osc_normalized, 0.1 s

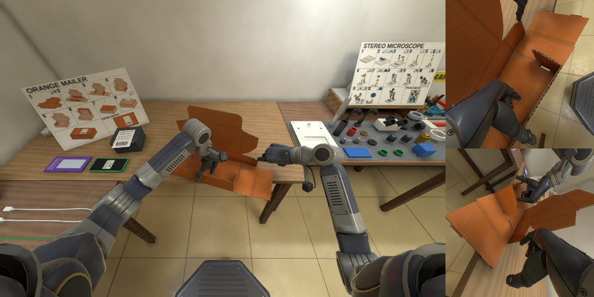R 521 -199 819, 49 -1 -87, 20 97 10, 50, tips 15 3 125, 15 91 126, 6 44 74, -10 41 66, -21 39 59. L 475 66 795, -32 31 -90, -69 57 44, 58, tips 16 10 123, 14 -82 129, 7 -44 72, -9 -40 64, -21 -39 58. Base. Head 0 48. Camera 109 0 1361, 67 0 -74, 0 -100 0

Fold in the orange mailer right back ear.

[-0.003, -0.002, -0.003, 0.000, 0.000, 0.000, -0.07, 0.000, 0.000, 0.000, -0.001, 0.008, -0.004, 0.000, -0.007, 0.002, 0.000, 0.000, 0.000, 0.000, 0.000, 0.000, 0.000, 0.000, 0.000, 0.000, 0.000, 0.000, -0.31, 0.000, 0.000, 0.000, 0.000, 0.000, 0.000, 0.000, 0.000, 0.000, 0.000, 0.000, 0.000, 0.000, 0.000, 0.000, 0.000, 0.000, 0.000, 0.000, 0.000]
